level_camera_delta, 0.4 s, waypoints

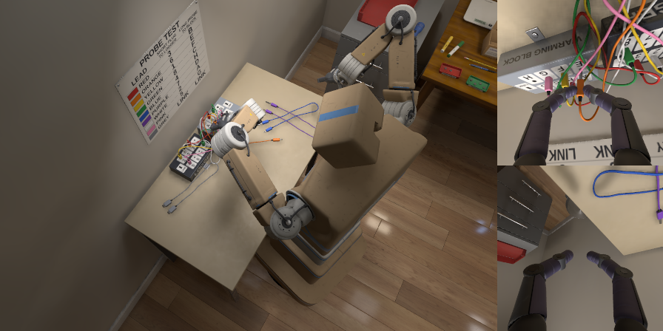R 313 1232 1003, -17 80 58, -96 0 -28, 21, tips 0 -19 146, 0 18 146. L -159 1279 811, -54 74 40, -68 -11 -72, 6, tips 0 12 146, 0 -11 146. Base. Camera 1389, -2 90 43, 100 2 0

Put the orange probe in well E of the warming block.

R500500500500500500499t500499500i500500500 L495503498503499491494t500489495i500516493 B500500500
